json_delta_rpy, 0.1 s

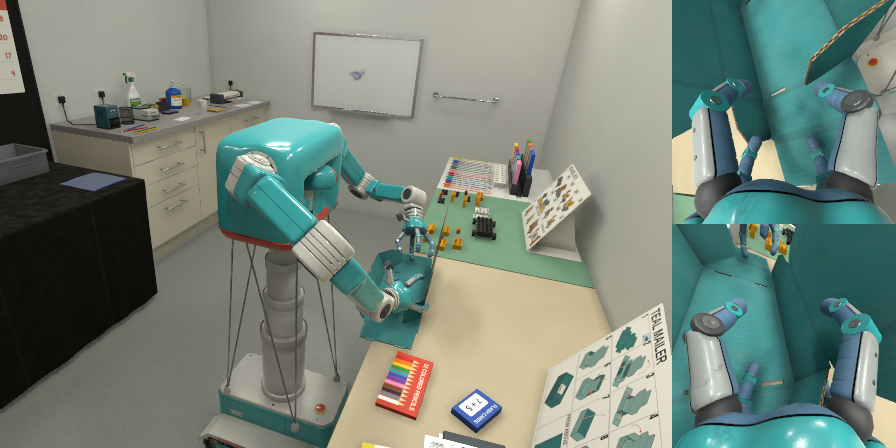R 439 -80 840, 30 90 -31, 87 -40 -30, 101, tips 0 -57 123, 56 0 123, 0 57 123, -53 0 124. L 409 172 837, 23 -68 -69, -95 -31 -1, 85, tips 0 49 123, 49 0 123, 0 -49 123, -50 0 123. Base. Camera 544 -1134 1511, -28 87 -41, 94 33 5

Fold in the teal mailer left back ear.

{"right": {"grip": 0.68}, "left": {"position": {"x": 9.9, "y": 3.8, "z": -0.7}, "rotation": {"roll": 0.2, "pitch": 0.1, "yaw": -2.4}}}
